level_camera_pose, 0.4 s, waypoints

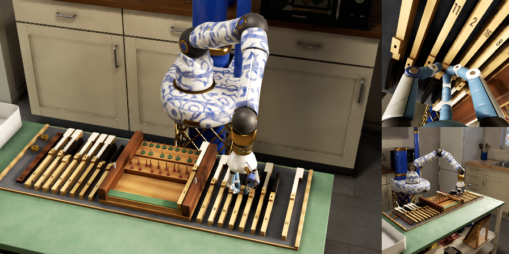R 159 1153 1398, 0 100 0, -96 0 28, 6, tips 0 -16 146, 5 7 143, -5 7 142. Base. Camera 1197, 0 55 83, 100 -1 0
R540788600500600500404500528006t500500500i500500500m500500500 B500500500

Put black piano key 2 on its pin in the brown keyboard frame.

R540781599500600500404500528013t500524486i480484482m520485483
